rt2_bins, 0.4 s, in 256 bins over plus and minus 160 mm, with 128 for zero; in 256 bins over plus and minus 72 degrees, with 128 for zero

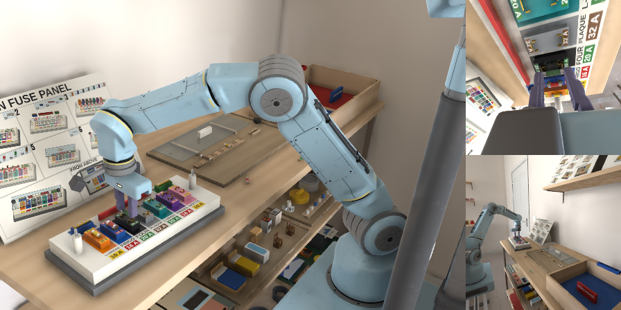R 510 328 94, -1 0 -100, -100 6 1, 30. Base. Camera -158 892 677, 50 -73 -47, -81 -59 5

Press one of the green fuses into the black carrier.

0 128 128 127 127 127 128 255 128 128 128
